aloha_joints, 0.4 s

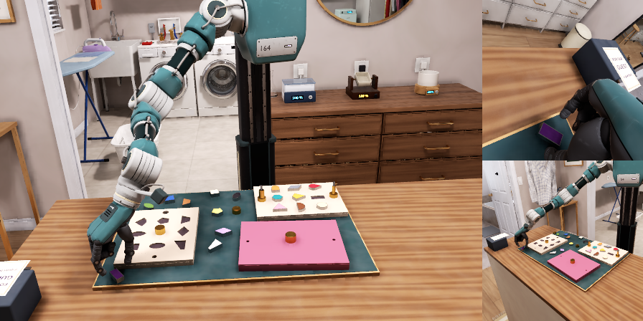R joints 31 44 -25 57 15 -64 69, 576 -540 929, 0 0 -100, 42 -91 0, 26, tips 15 18 124, 15 76 125, 6 43 74, -10 40 66, -21 39 59. Torso joints 883. Base. Camera 1405 -462 1495, -89 24 -39, 27 96 -4
[0.548, 0.767, -0.433, 0.997, 0.268, -1.123, 1.199, 0.27, 0.015, 0.018, 0.124, 0.015, 0.076, 0.125, 0.006, 0.043, 0.074, -0.010, 0.040, 0.066, -0.021, 0.039, 0.059, 0.883, 0.000, 0.000, 0.000]

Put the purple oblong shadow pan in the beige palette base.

[0.551, 0.753, -0.438, 0.970, 0.257, -1.101, 1.200, 0.20, 0.015, 0.023, 0.124, 0.015, 0.072, 0.125, 0.006, 0.043, 0.074, -0.010, 0.040, 0.066, -0.021, 0.039, 0.059, 0.883, 0.000, 0.000, 0.000]
